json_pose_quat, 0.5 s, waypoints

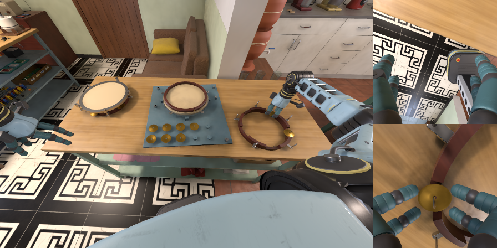R 414 -613 13, 0 0 -100, -56 83 0, 39, tips 19 -28 112, 19 28 112, -19 28 112, -19 -28 112. L 461 386 153, 0 0 -100, 0 -100 0, 112, tips 19 66 131, 19 -66 131, -19 -66 131, -19 66 131. Base. Head -18 54. Camera 122 -23 550, 55 -17 -82, -30 -95 0
{"right": {"position": [0.414, -0.613, 0.013], "rotation": [0.002, 0.294, -0.956, 0.000], "gripper": 0.039, "thumb": [0.019, -0.028, 0.112], "index": [0.019, 0.028, 0.112], "middle": [-0.019, 0.028, 0.112], "ring": [-0.019, -0.028, 0.112]}, "left": {"position": [0.461, 0.386, 0.153], "rotation": [0.001, -1.000, 0.000, 0.001], "gripper": 0.112, "thumb": [0.019, 0.066, 0.131], "index": [0.019, -0.066, 0.131], "middle": [-0.019, -0.066, 0.131], "ring": [-0.019, 0.066, 0.131]}, "base": [0.000, 0.000, 0.000], "head": [-0.307, 0.951]}

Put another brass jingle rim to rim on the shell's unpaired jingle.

{"right": {"position": [0.420, -0.555, 0.074], "rotation": [0.002, 0.460, -0.888, 0.000], "gripper": 0.040}}
